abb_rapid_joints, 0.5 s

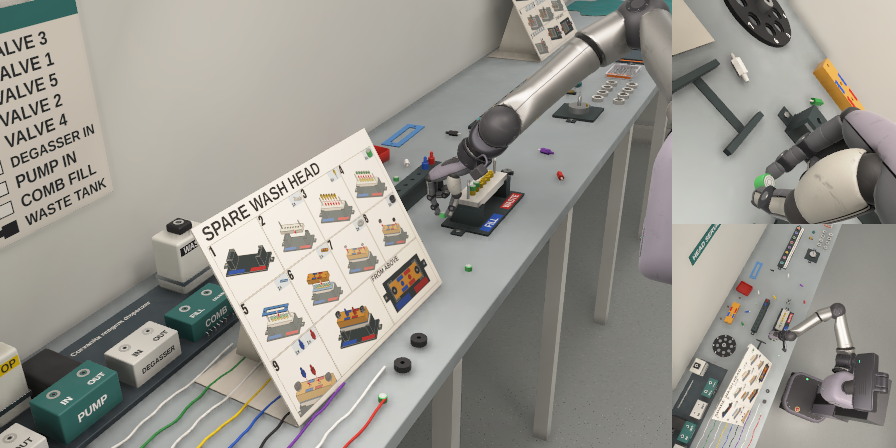R joints 132 49 30 118 58 41 -98, 507 -177 72, 0 0 -100, 100 -1 0, 3, tips 12 28 105, 13 50 106, 5 37 55, -8 35 49. Torso joints 769. Base. Camera -9 1015 711, 48 -75 -45, -86 -51 -5
MoveAbsJ [131.9,49.5,30.2,118.2,57.9,41.2,-97.6], vmax, fine, tool0;
g_MoveTo 2.7;
Set_thumb [12.3,28.1,104.7];
Set_index [13.4,49.7,106.0];
Set_middle [5.2,37.1,55.3];
Set_ring [-8.2,34.7,49.4];
Set_torso [769.2];
Set_base [0.0,0.0,0.0];

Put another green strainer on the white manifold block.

MoveAbsJ [148.0,65.3,18.9,108.1,79.3,37.3,-136.7], vmax, fine, tool0;
g_MoveTo 0.1;
Set_thumb [12.6,30.9,103.7];
Set_index [13.6,46.6,104.9];
Set_middle [5.2,37.1,59.1];
Set_ring [-8.2,34.7,51.4];
Set_torso [770.6];
Set_base [0.1,-0.2,0.0];
